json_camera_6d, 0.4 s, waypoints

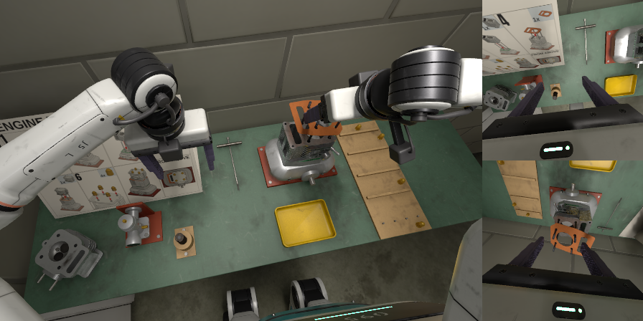R 198 -101 532, -2 -5 100, -99 15 -1, 95. L -122 16 534, -1 44 90, 98 -17 10, 100. Base. Camera 708, 1 -44 -90
{"right": {"position": [0.198, -0.101, 0.532], "rotation": [0.151, 0.987, 0.057, -0.988, 0.152, -0.011], "gripper": 0.095}, "left": {"position": [-0.122, 0.016, 0.534], "rotation": [-0.201, -0.880, 0.431, 0.980, -0.175, 0.100], "gripper": 0.100}, "base": [0.000, 0.000, 0.000]}

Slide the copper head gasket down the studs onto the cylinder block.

{"right": {"position": [0.194, -0.116, 0.536], "rotation": [0.174, 0.960, -0.221, -0.985, 0.164, -0.060], "gripper": 0.062}, "left": {"position": [-0.122, 0.016, 0.534], "rotation": [-0.201, -0.880, 0.431, 0.980, -0.174, 0.101], "gripper": 0.100}, "base": [0.000, 0.000, 0.000]}
